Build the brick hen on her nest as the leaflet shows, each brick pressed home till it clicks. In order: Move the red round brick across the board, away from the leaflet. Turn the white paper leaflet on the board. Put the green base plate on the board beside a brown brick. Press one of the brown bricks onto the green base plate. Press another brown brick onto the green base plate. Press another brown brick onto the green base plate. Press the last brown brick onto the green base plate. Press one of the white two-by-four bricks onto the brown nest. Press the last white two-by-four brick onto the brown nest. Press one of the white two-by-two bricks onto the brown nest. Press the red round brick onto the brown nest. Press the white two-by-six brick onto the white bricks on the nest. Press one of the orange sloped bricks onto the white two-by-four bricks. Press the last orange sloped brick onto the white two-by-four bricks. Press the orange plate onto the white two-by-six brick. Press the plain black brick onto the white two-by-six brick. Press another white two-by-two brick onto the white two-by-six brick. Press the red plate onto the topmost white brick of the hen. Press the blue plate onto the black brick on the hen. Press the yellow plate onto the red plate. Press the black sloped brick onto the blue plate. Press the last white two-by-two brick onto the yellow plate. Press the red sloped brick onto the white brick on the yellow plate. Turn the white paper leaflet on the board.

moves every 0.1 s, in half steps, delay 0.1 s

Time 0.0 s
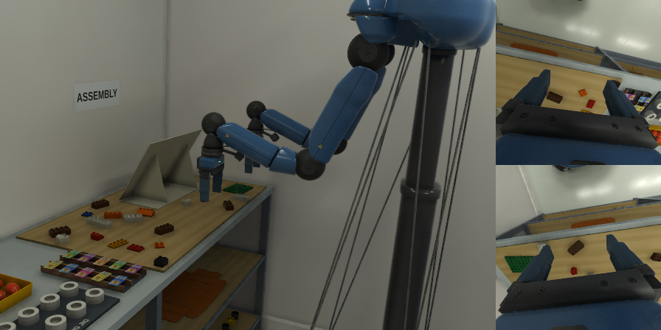C514 R511621719500600500468500405094e586586709 L476621628500600500468500405094e550585611

hold
B501500500
B504499500
R500500500 B509499499
B514498499
B518497499
B522496499
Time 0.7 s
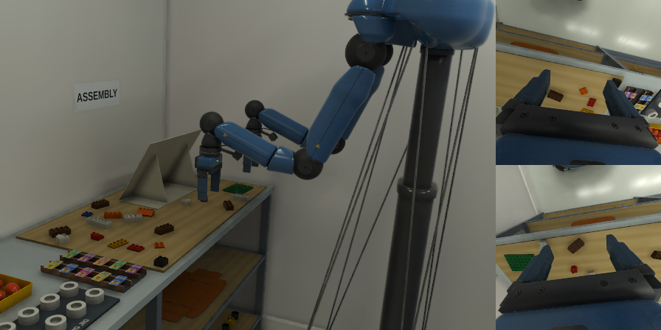C514 R507620721500600500468500405094e581586712 L472620630500600500468500405094e545585614

B525496499
B528496498
B530496498
B532496498
B533495498
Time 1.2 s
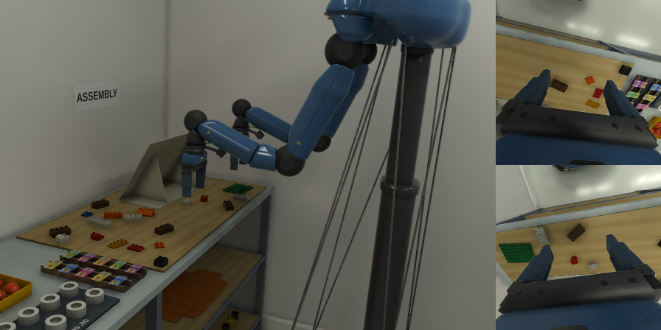C514 R494620729500600500467500406094e567586719 L458621639500600500467500406094e530585621

B534495498
B535495498
B534495498
B533495498
B531495499
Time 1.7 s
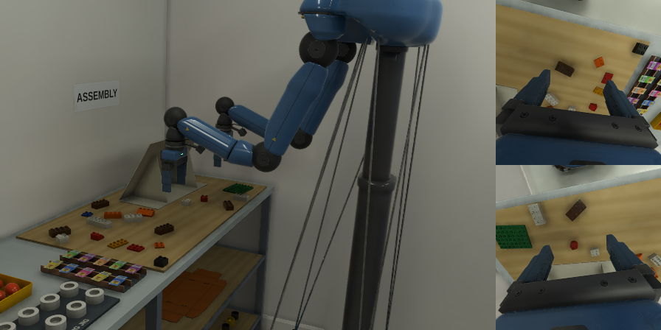C514 R475621740500600500466500406094e551586729 L439621650500600500466500406094e513585631

B529496499
B526496498
B523496498
B519497499
B516498499
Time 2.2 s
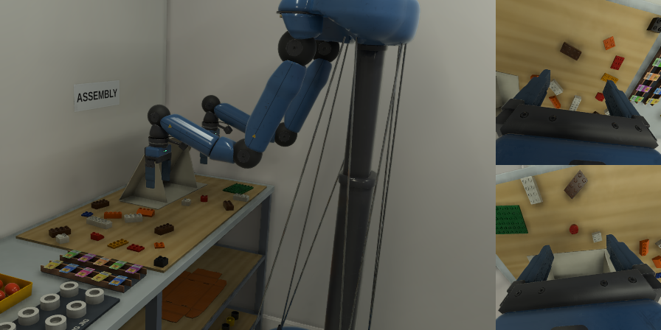C514 R464621746500600500466500406094e539586736 L427621657500600500466500406094e500585638

B512499499
B507499500
hold
hold
hold
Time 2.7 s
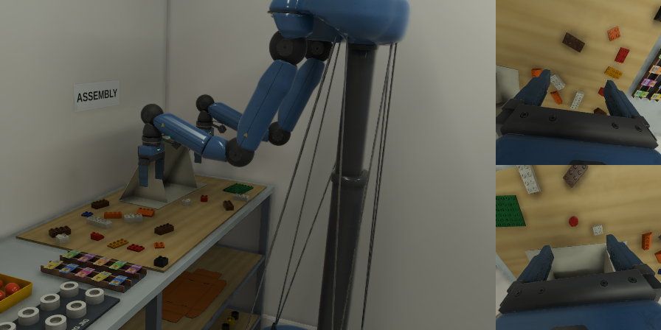C514 R460621749500600500466500406094e536586737 L423621659500600500466500406094e497585640

hold
hold
hold
R500514503500496500460
R503530506500492500460
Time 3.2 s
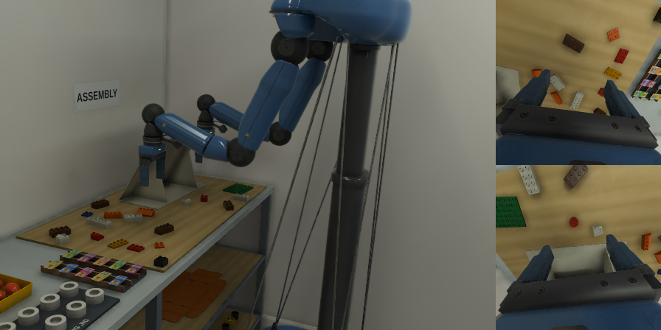C514 R461622749500600500467500406094e536586737 L423621659500600500466500406094e497585640

R507556510500486500460
R509578513500482500500
R509592513501482501464
R505594512501486501500
R502582509500490500500
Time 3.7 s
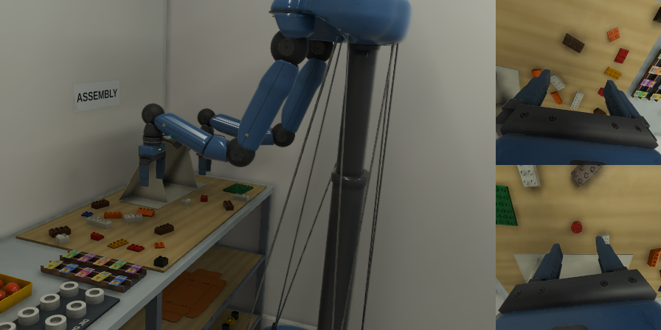C514 R462643752500600500481500402045e541587737 L423621659500600500466500406094e497585640

R501566504
R500544500
R501526499500500503500
R501510499
hold
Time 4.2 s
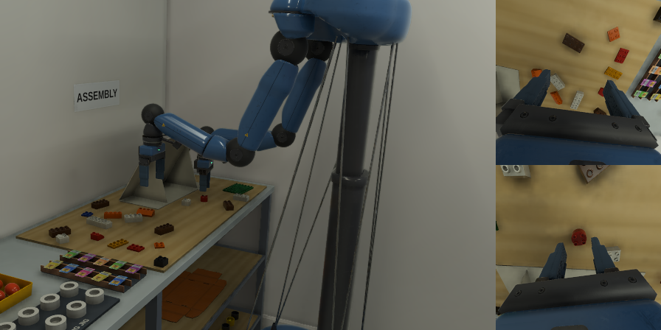C514 R463655752500600500483500401045e541588737 L423621659500600500466500406094e497585640

hold
R500500500
R500502500
R499518501
R497532500
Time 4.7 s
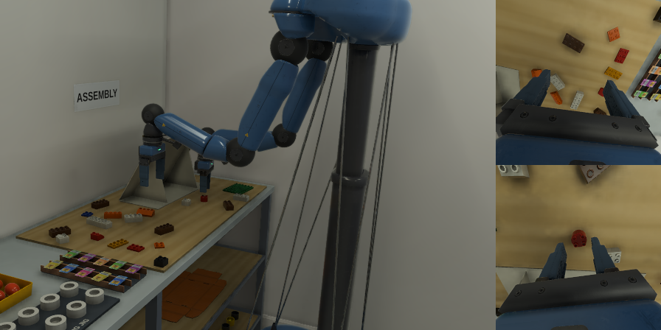C514 R462656752500600500483500401045e541587738 L423621659500600500466500406094e497585640

R499536499
R499534499
R500526500
R500516500
R500508500
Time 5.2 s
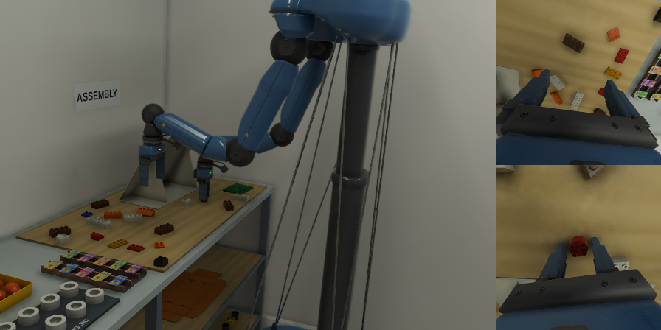C514 R462665752500600500483500401045e539587738 L423621659500600500466500406094e497585640

hold
hold
R503500500501500499460
R503500500501500499460
R500498500500500500460
hold
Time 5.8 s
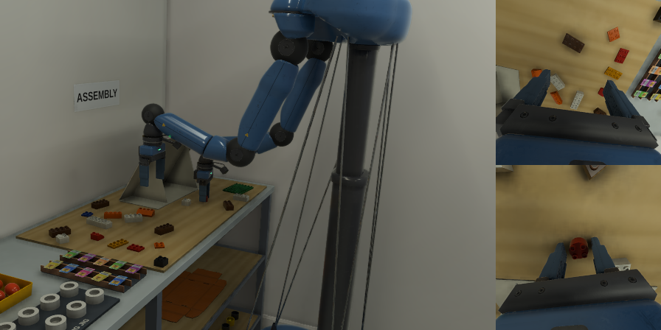C514 R462665752500600500483501401041e539587738 L423621659500600500466500406094e497585640

R500500500500500500466
hold
hold
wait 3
R500484500
R502468496
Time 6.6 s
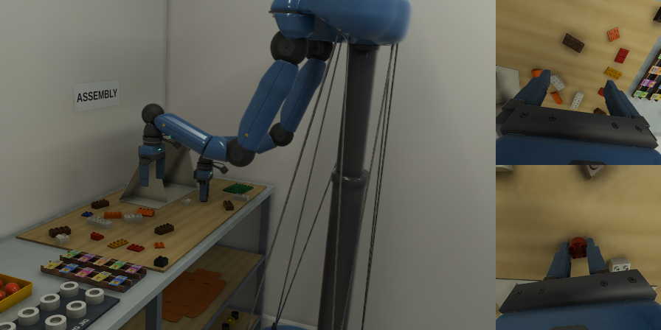C514 R462662752500600500483500401030e539587738 L423621659500600500466500406094e497585640

R510462472500498500500
R517462444
R524474419500498500500
R530492404499496499500
R531506400499496499500
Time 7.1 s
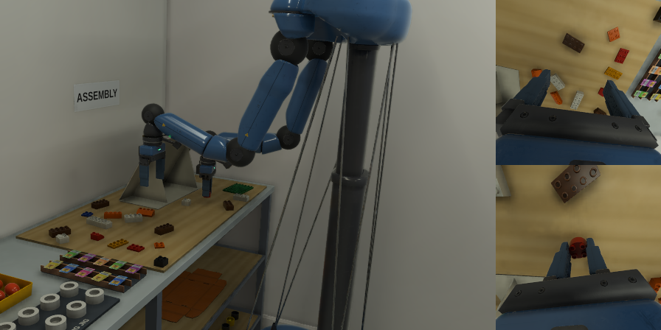C514 R467656736500600501485501401030e547589733 L423621659500600500466500406094e497585640

R531514405
R523526426499498501500
R515536451
R507534475499498499500
R502526493
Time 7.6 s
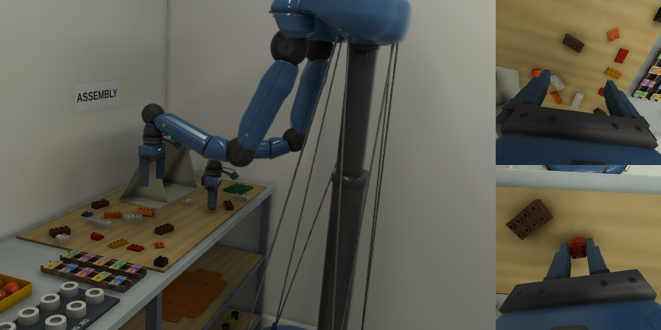C514 R473663718501600501487501401030e550590730 L423621659500600500466500406094e497585640

R500512500
hold
hold
R500500500500500500510
R500500500500500500507
hold
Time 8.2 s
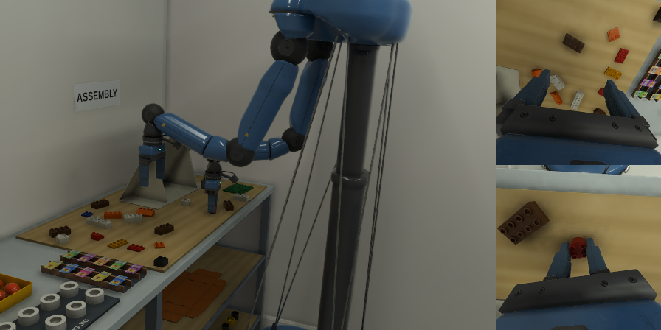C514 R473665718501600500487500401040e550590730 L423621659500600500466500406094e497585640

hold
R500492500
R500480500
R497464503500504503500
R490452507500510506500
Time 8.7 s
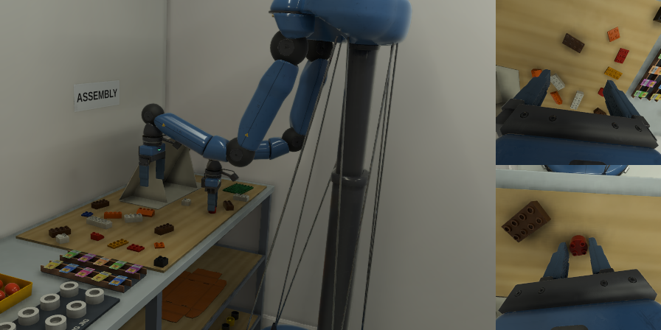C514 R472659719499600500485500401037e551590730 L423621659500600500466500406094e497585640

R479438513498522507513
R468424521497538511500
R456418529493548517500
R450418531492552518500
R449418533490554519500
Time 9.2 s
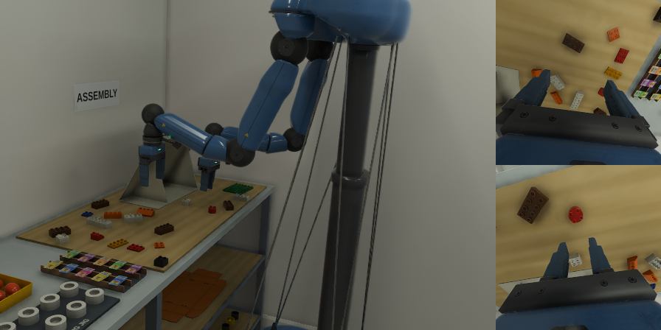C514 R463640725487599498452492413048e550590731 L423621659500600500466500406094e497585640

R447418534488556519500
R449422533485556519500
R449424533483554517500
R447424534482554519500
R446424532479554519500
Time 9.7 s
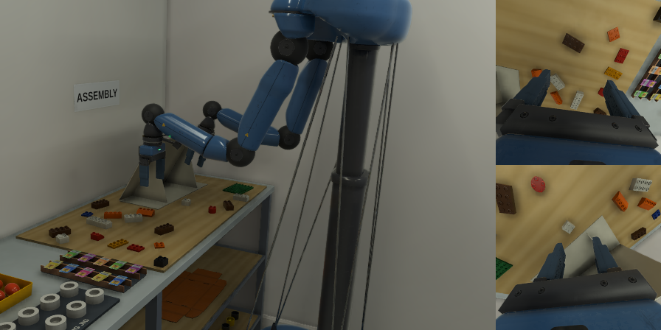C514 R448618734467594495418469452050e543588733 L423621659500600500466500406094e497585640

R447428531476552518500
R447432534475552517500
R446438535472552514500
R443448535469550514500
R446464532471544513500
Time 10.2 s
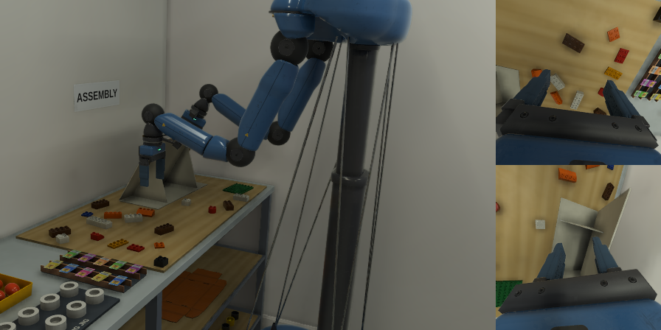C514 R433600743451587492413451506050e533585737 L423621659500600500466500406094e497585640

R453480529474536510500
R463492522480528507500
R475498514487518504500
R488498508493508501500
R497500503
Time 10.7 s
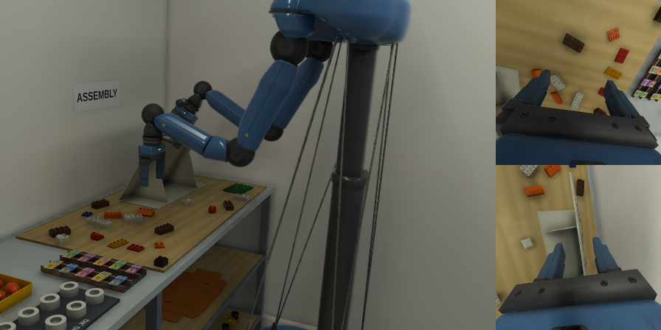C514 R424598748445583490420450534050e528582740 L423621659500600500466500406094e497585640

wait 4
R501500499
hold
hold
R501498499
hold
hold
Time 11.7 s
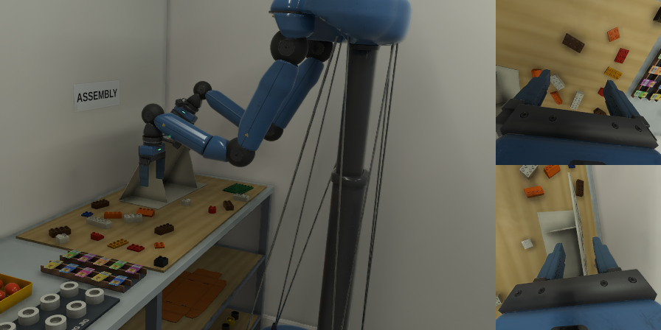C514 R424598748445583490420450534050e528582740 L423621659500600500466500406094e497585640

R490516498
R478532496
R473538494
R475538496
R480528499
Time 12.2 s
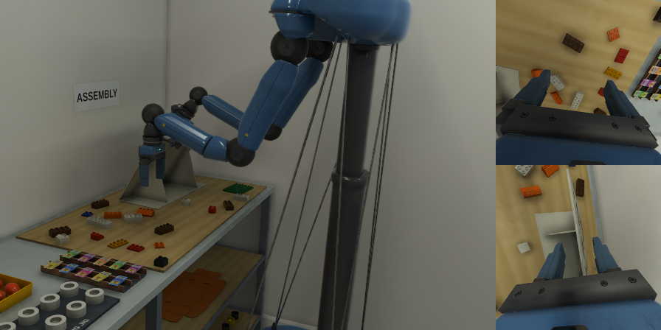C514 R419606747445583490420451534050e526582740 L423621659500600500466500406094e497585640

R489516499
R496508498
hold
hold
R500498500500500500460
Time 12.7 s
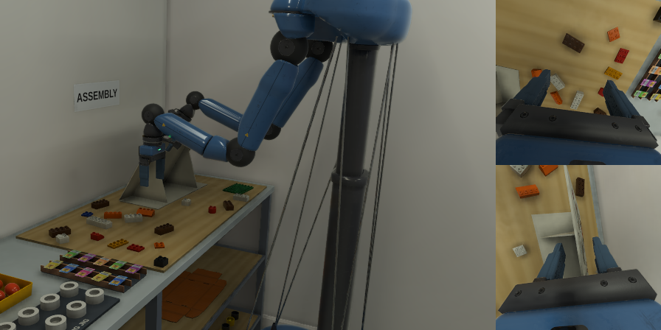C514 R417608747445583490420450534050e525581740 L423621659500600500466500406094e497585640

R500498500500500500460
R500500500500500500460
hold
R501500499500500500460
hold
hold
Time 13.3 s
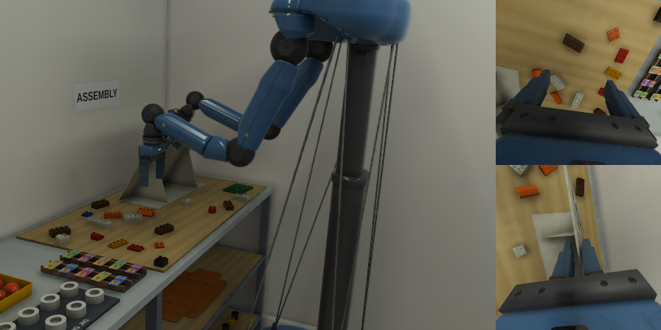C514 R417608747445583490420450534008e525581740 L423621659500600500466500406094e497585640

hold
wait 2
R496500498500504500500
R492498494500508500500
R485498489500514500500
R478498487500520500500
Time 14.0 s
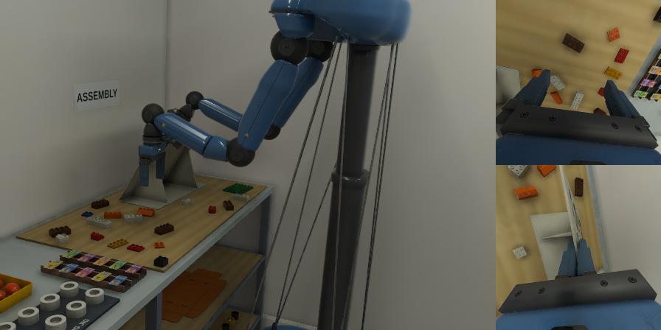C514 R416608746444583492422450537007e524581739 L423621659500600500466500406094e497585640

R472498487501526501500
R471498488501530501500
R475498493500530500500
R476498497500530500500
R477500504500532500500
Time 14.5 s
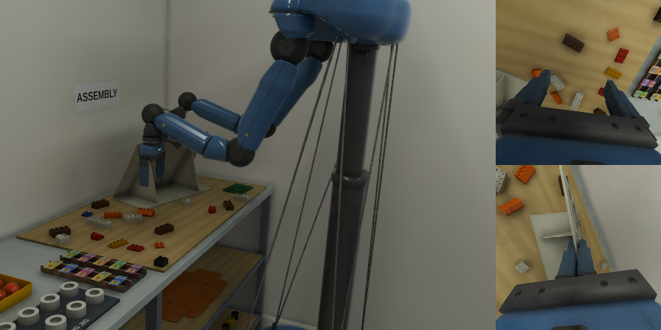C514 R408608743444583509436450558007e518578735 L423621659500600500466500406094e497585640

R480500510500534500500
R484500515500534500500
R486498520500534500500
R490498525500536500500
R493498531501536501500
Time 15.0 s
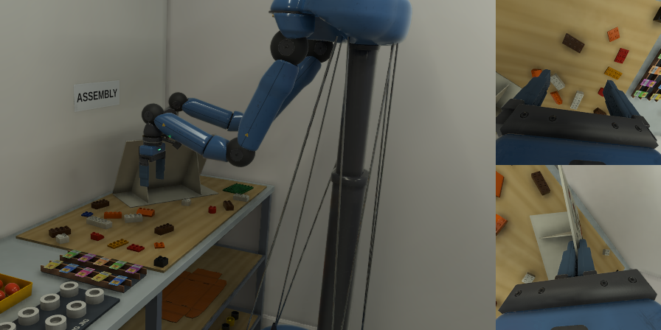C514 R403608748451583527458450576007e511573732 L423621659500600500466500406094e497585640

R497498532501530501500
R500500530500526500500
R501498526500522500500
R502498520500516500500
R502498514500512500500
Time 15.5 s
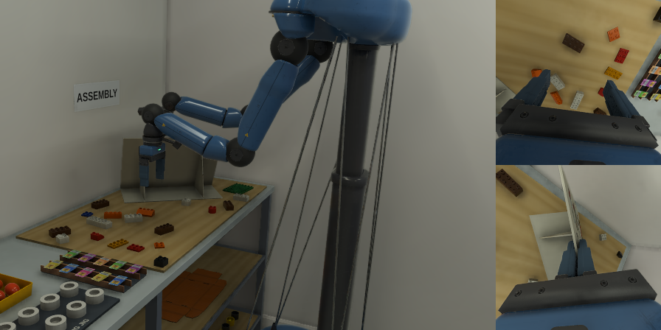C514 R403608755458583538477450583007e507569733 L423621659500600500466500406094e497585640

R501498510500508500533
hold
hold
hold
hold
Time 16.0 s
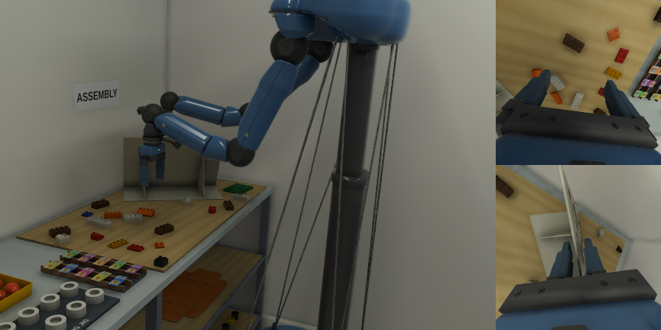C514 R403608757459583539480450584040e506568733 L423621659500600500466500406094e497585640

hold
R501498499
R506490495
R510480491
R516470485
R518462481
